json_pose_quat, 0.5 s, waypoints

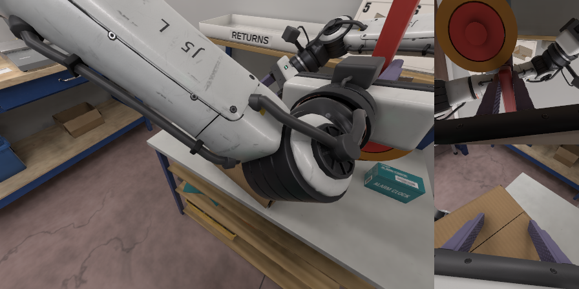R 573 -57 1010, 0 68 -73, 100 1 0, 90. L 420 -229 1194, 72 -69 0, 68 71 -19, 22. Base. Head 3 46. Camera 149 4 1295, 70 4 -71, 5 -100 0
{"right": {"position": [0.573, -0.057, 1.010], "rotation": [0.258, -0.656, -0.661, -0.258], "gripper": 0.090}, "left": {"position": [0.420, -0.229, 1.194], "rotation": [0.629, 0.199, 0.677, -0.326], "gripper": 0.022}, "base": [0.000, 0.000, 0.000], "head": [0.051, 0.798]}

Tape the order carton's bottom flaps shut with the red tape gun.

{"right": {"position": [0.573, -0.057, 0.999], "rotation": [0.254, -0.658, -0.662, -0.254]}, "left": {"position": [0.419, -0.234, 1.134], "rotation": [0.652, 0.255, 0.659, -0.276], "gripper": 0.000}, "base": [0.000, 0.000, -0.001]}
